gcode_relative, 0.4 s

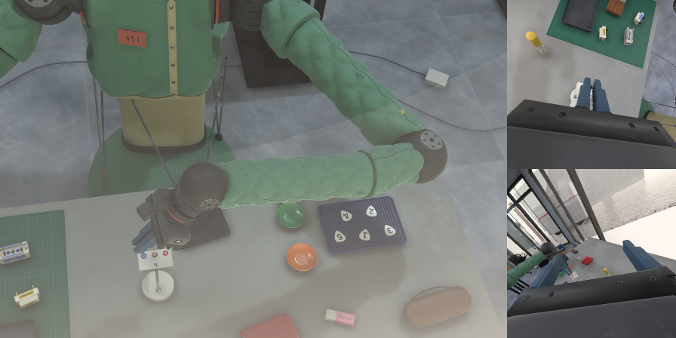R 816 -354 406, 39 92 -7, 89 -39 -23, 110. L 683 -15 183, 14 -59 -80, -97 -23 0, 6. Camera 1330 81 1411, -55 9 -83, 6 100 7

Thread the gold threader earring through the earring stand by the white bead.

T2 G91 G1 X-0.6 Y0.4 Z-17.6 A0.0 B0.0 C0.0 S6.0
